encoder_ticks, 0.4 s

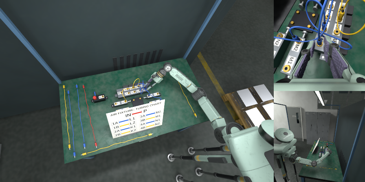R joints 4 76 -54 62 97 -88 129, 780 394 73, -23 67 -71, 96 28 -5, 24. Torso joints 597. Base. Camera 277 730 1189, 39 -18 -90, -27 -96 8
2094,2909,1431,2750,3155,1046,3511,24,597,0,0,2048

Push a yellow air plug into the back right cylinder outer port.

2107,2947,1459,2733,3173,1000,3513,27,597,0,0,2048
